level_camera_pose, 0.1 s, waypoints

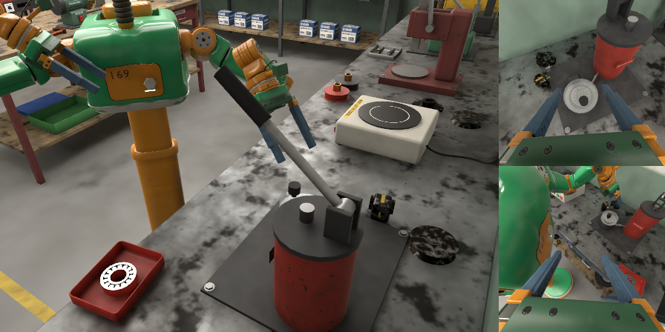R -343 309 803, 74 67 10, 15 -2 -99, 80. L 86 430 693, 42 73 -54, -78 -1 -62, 80. Camera 637, -2 56 83, 100 3 0
R414577451574567510515498401080 L521608423542573446422499438080

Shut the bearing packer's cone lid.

done
